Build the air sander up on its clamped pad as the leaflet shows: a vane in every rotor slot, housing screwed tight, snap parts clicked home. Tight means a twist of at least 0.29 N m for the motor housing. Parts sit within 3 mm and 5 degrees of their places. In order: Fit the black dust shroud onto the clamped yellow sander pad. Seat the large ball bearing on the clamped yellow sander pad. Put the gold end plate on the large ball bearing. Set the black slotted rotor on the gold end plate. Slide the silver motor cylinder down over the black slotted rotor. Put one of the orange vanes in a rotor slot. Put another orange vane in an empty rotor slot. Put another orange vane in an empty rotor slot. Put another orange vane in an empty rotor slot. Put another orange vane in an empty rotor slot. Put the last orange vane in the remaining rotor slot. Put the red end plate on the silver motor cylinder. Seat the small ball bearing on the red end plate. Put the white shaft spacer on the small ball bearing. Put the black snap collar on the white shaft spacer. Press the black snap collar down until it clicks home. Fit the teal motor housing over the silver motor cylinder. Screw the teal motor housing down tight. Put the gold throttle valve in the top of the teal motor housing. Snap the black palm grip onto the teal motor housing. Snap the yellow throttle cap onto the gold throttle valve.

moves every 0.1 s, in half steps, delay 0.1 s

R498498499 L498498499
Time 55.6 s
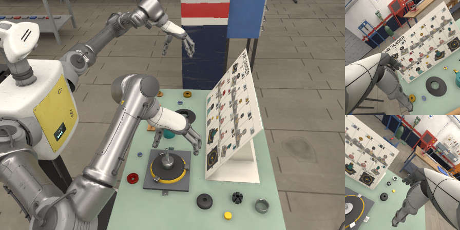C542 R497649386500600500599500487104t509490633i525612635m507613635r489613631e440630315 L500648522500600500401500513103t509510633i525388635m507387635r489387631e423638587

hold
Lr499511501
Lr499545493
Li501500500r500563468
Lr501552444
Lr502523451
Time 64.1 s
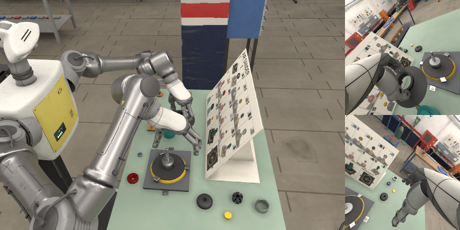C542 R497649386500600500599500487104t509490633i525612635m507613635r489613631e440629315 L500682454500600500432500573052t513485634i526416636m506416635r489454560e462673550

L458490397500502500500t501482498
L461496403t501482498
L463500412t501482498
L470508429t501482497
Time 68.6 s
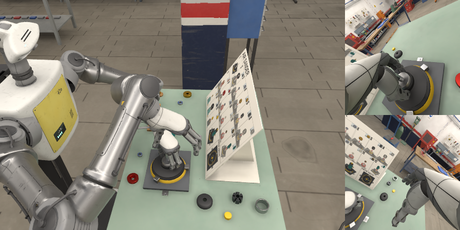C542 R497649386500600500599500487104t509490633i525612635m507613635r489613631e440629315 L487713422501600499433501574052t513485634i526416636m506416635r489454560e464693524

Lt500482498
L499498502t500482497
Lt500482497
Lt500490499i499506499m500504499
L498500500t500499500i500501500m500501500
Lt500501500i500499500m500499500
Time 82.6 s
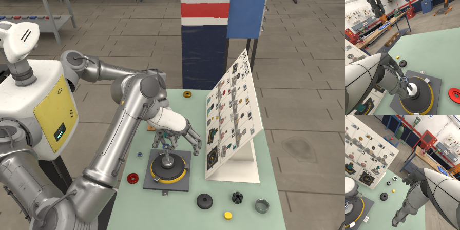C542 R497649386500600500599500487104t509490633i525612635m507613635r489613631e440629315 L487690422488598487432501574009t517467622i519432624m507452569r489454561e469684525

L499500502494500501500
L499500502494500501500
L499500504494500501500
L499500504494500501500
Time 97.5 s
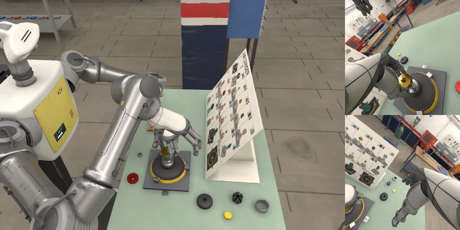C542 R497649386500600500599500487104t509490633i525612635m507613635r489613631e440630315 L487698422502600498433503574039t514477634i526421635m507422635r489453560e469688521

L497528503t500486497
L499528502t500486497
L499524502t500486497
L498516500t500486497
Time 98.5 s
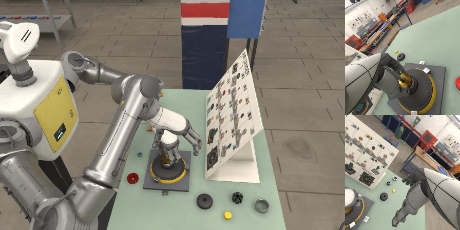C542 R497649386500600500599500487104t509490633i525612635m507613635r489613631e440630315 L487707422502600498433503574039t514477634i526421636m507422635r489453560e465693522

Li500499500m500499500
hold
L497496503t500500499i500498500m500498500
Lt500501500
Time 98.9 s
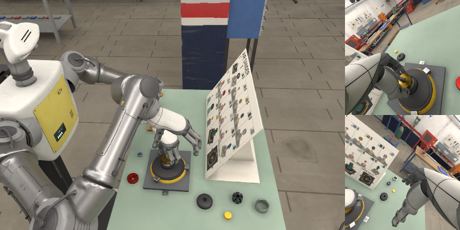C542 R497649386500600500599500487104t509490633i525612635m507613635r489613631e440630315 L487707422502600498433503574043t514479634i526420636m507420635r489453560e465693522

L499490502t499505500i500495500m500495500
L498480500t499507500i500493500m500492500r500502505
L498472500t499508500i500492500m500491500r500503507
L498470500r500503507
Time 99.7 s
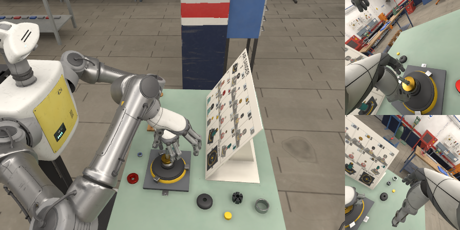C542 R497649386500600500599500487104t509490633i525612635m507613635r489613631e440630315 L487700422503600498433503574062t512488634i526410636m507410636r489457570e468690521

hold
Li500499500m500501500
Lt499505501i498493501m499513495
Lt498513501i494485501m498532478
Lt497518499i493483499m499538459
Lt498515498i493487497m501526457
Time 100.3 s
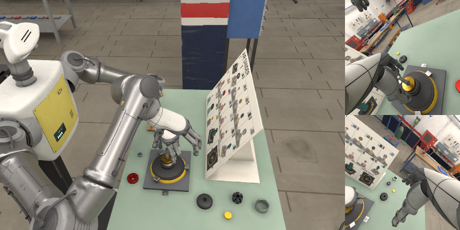C542 R497649386500600500599500487104t509490633i525612635m507613635r489613631e440630315 L487700422502600498433503574065t511498635i522397637m505436620r489457571e468690521

Li496493498
Lm501503489
Lm500501497
Lt500501500m500501496
R497498503 Lm500501496
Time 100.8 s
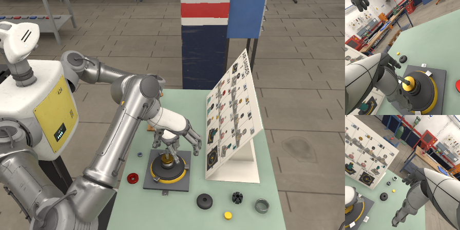C542 R497649386500600500599500487104t509490633i525612635m507613635r489613631e440630315 L487700422502600498433503574073t509509633i516387634m507453585r489457571e468690521

R496500507504500501500 Lm500500495
R494504518513500503500e500506498 Lm500499496
R491508529522500505500e497508495 Lm500499499
R487510540531502509500e497512495 Lm500500501
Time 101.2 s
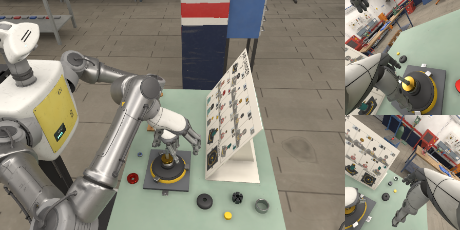C542 R497649388499600504599502487104t509490633i525612635m507613635r489613631e440630315 L487700422502600498433503574073t509510633i516388634m507453579r489457571e468690521

R482508552540504513500e497514495
R478502561552506518500e494518491 Lm500500501
R474494568562510524500e491522488
R471484573569516530500e491526488
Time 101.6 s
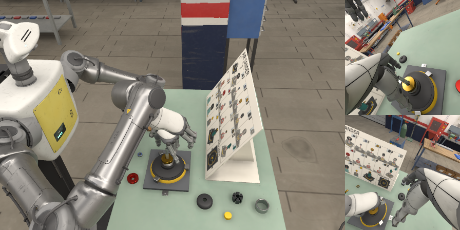C542 R493651400490594533598515487104t509490633i525612635m506613635r489613631e438632313 L487700422502600498433503574073t509510633i516388634m507453580r489457571e468690521

R472468575578522540500e491530488
R479448571589528550500e485532483
R490428560595534559500e483532484
R508412541598540570500e483534484
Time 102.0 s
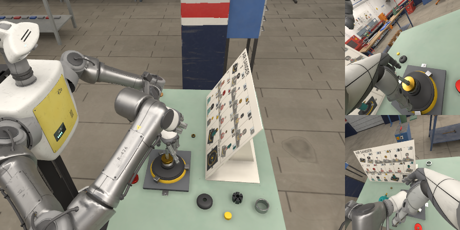C542 R487643417478556580587549490104t509490633i525612635m506613635r489613631e436637311 L487700422502600498433503574074t509510633i516388634m507453580r489457571e468690521

R533398514605546583500e483538482
R562398484608550592500e479540483 Le500500498
R592408448610552602500e479538483
R618428412614554609500e480538485
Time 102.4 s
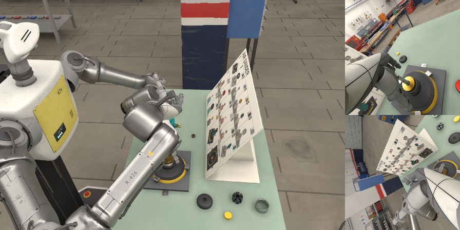C542 R495620422500477597545587520104t509490633i525612635m506613635r489613631e432643307 L487700422502600498433503574074t509510633i516388634m507453580r489457571e468690521

R635452388615554613500e483536488
R631468382611548606500e493526496
R618476394606540595500e508518506
R599474419598532585500
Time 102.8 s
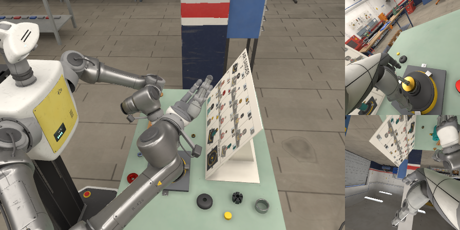C542 R525606398568442545498560580104t509490633i525612635m506613635r489613631e428648304 L487700422502600498433503574074t509510633i516388634m507453580r489457571e468690521

R585482446590526580500
R574498465584520578500e536484528
R561518480578518579500e534482529
R548538494570516581500e534480529
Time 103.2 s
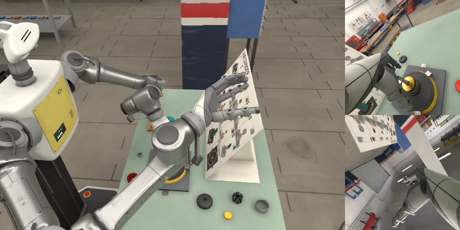C542 R544604383596474503497502600104t509490633i525612635m506613635r489613631e433645308 L487700422502600498433503574074t509510633i516388634m507453580r489457571e468690521

R531554509564514581500e532480529 Le500502498
R514566523555514581500e528476528
R499568527550514582500e525472527
R484570517544518584500e520474522
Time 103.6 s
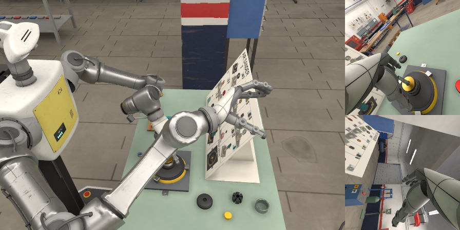C542 R555619383591541495526454585104t509490633i525612635m506613635r489613631e439641313 L487700422502600498433503574074t509510633i516388634m507453580r489457571e467690521

R471566493535526582500
R463556466525530574500
R458544449516532564500e498474500
R456532441510532555500e498480500
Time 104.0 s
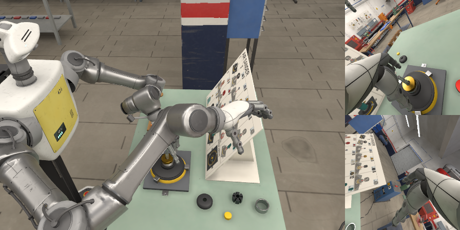C542 R548636381552586500565460564104t509490633i525612635m506613635r489613631e441635315 L487700422502600498433503574074t509510633i516388634m507453580r489457571e467690521

R455524445506528548500e498482500
R457516453504524540500e495486497
R462508462504520534500
R466506471503516528500
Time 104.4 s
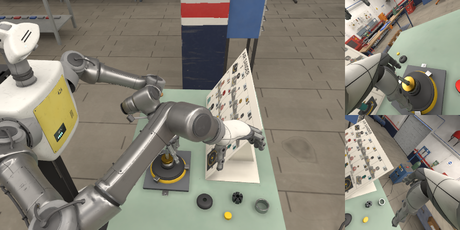C542 R538643369518598499588485546104t509490633i525612635m506613635r489613631e438631313 L487700422502600498433503574074t509510633i516388634m507453580r489457571e467690521

R472504478501512520500
R480502486500508515500
R488498493
R494496500499502502500
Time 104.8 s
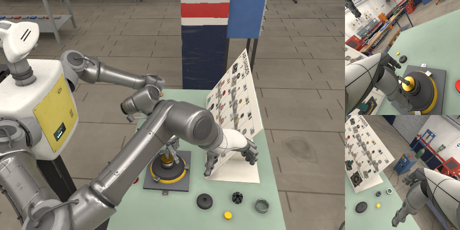C542 R531645364501600500593499537104t509490633i525612635m506613635r489613631e437629312 L487700422502600498433503574074t509510633i516388634m507453580r489457571e467690521

hold
R499498502
hold
hold
hold
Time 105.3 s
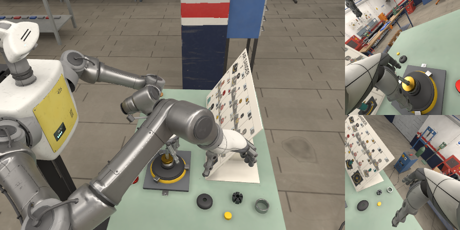C542 R531645364500600500593500536104t509490633i525612635m506613635r489613631e437628312 L487700422502600498433503574074t509510633i516388634m507453580r489457571e467690521

R497496503
R495496505
hold
R497496503
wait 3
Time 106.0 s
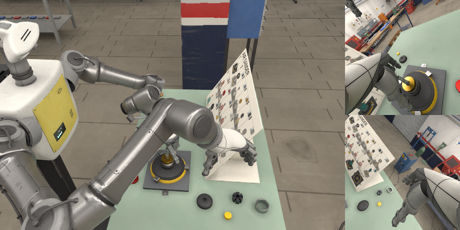C542 R530644364500600500593500536104t509490633i525612635m506613635r489613631e437628312 L487700422502600498433503574074t509510633i516388634m507453580r489457571e467690521

Rr499489501
Rr499455493
Ri501500500r500437468
Rr501448444
Rr502477451
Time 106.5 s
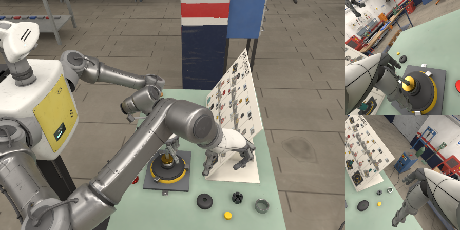C542 R530644364500600500593500536104t509490633i525612635m506613635r487566621e437628312 L487700422502600498433503574074t509510633i516388634m507453580r489457571e467690521

hold
Rr500500492
Rt500502501i500499500 Lt500498500
R501508506500498500500t501506501i500496501m500496500 L499486502t501493501i500504501
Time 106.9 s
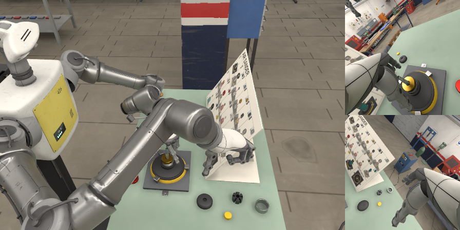C542 R530644364500600500593500536104t509490633i526612635m506613635r489543572e437628312 L487700422502600498433503574073t509510633i516388634m507453580r489457571e467690521

R509524510500496500500t501509501i500493501m500493500 L499468502t502491501i500507501
R517546518500492500500t502510500i500490500m500490500 L499450502t502490501i500509501
R525566525500488500500i500490500m500489500 L499438502t502490500i500509500
R531580531500482500500i500491499m500489500 L501438512t502490497i500510500
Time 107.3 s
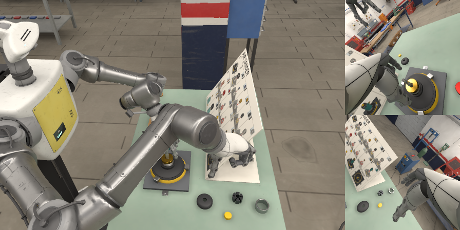C542 R533650366500600500592500539090t510499635i526604636m506606635r489543572e439631314 L487694422503600498433503574060t510500634i517395636m507453580r489457571e469686520

R535590534500478500500t500502499i500491500m500489500 L507446527500502500500t502490494i499510496
R536594536500476498500t501505500i500490500m500490500 L515458550500506500500t503490491i500510493
R536592536500474498500t501509500i500495500m500490500 L521470575500510502500t502491491i500510490
R534592537500472498500t502510500i500495500m500495500 L525482593500514502500t502490494i500509492
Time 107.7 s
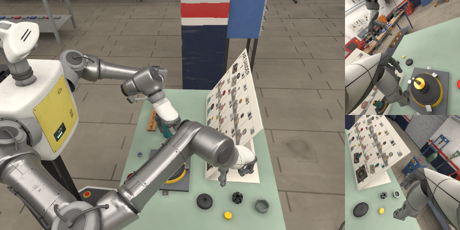C542 R541669372499600500585501553071t511504634i526591636m506591635r489543572e445641319 L489683427503600498434503575039t513487628i516410632m507453580r489457571e472679524

R534592535500472498500t500501500i500499500m501500500 L529492600500516502500t502491497i501509495
R533594533502474500500t500512499i499491499m500493498r500501498 L529500600500516502500t501493499i501510498
R532596529502478500500t500501500i500498500m500498500r501500500 L531504599502518501500i501506500
R527590526500482498500t501504500i500499500 L531508599502518501500t500498500i500505500
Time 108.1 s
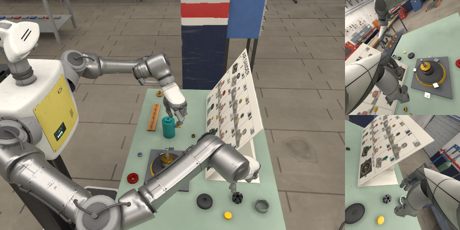C542 R550692381499600501571500571051t513516634i525583635m507583634r489544571e451652329 L496681450501600498444502583020t516475622i517424623m507453580r489457571e464676544

R521578519500486498500r500500501 L529508598502516501500t500497500i500503500
R512560514500490498500 L526508588502514501500t499503500i500504500
R504542507 L523506577502512501500t500499499i501506498m500500499r500500499e467496541
R500522502e508506515 L517504558t500497500i500501500m500500501r500500501
